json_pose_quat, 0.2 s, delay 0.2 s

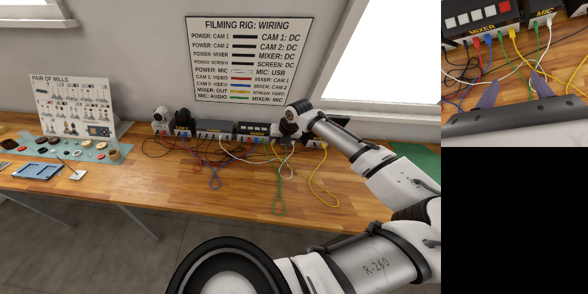R 774 -191 1005, 35 -1 -94, -1 -100 1, 66. Base. Camera 251 10 1463, 71 8 -70, 12 -99 0
{"arm": {"position": [0.774, -0.191, 1.005], "rotation": [0.004, 0.984, -0.003, 0.177], "gripper": 0.066}, "base": [0.000, 0.000, 0.000]}

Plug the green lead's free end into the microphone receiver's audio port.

{"arm": {"position": [0.768, -0.185, 1.007], "rotation": [0.002, 0.985, -0.002, 0.175]}}
